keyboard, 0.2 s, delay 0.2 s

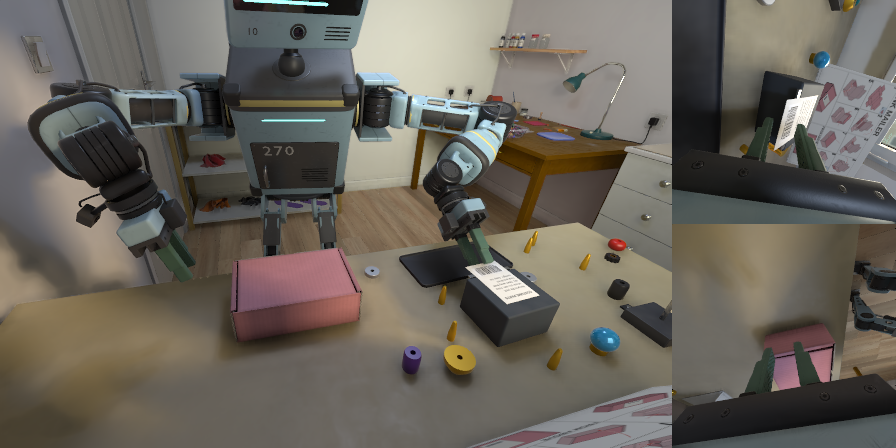R -248 335 436, 30 95 7, -24 0 97, 28. L 309 394 547, 26 57 -78, 20 -82 -54, 31. Base. Camera 476, 1 49 87, 100 -2 0

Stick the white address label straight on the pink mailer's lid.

L> r7 s1 x31
